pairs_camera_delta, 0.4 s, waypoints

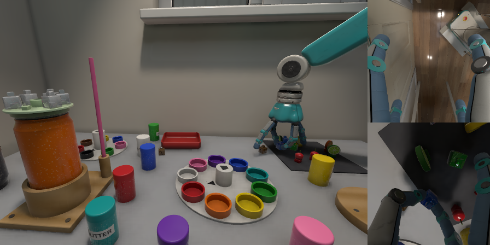R 289 65 499, 0 96 28, 19 28 -94, 12, tips 0 -13 122, 79 0 120, 0 12 122, -79 0 120. L -406 -93 -68, 0 96 27, 74 -18 64, 126, tips 0 73 123, 73 0 123, 0 -73 123, -73 0 123. Base. Head -42 16. Camera 232, 0 -96 -28

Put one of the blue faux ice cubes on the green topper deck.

R: position x=-41 y=-41 z=-37 rotation rx=+0.0 ry=+2.7 rz=+0.8 grip=-12 thumb thumb_x=+0 thumb_y=+19 thumb_z=-12 index index_x=-3 index_y=+0 index_z=+2 middle middle_x=+0 middle_y=-27 middle_z=-19 ring ring_x=+3 ring_y=+0 ring_z=+2 | L: position x=+0 y=+0 z=+0 | base forward=+0 left=+0 turn_left=+0.0
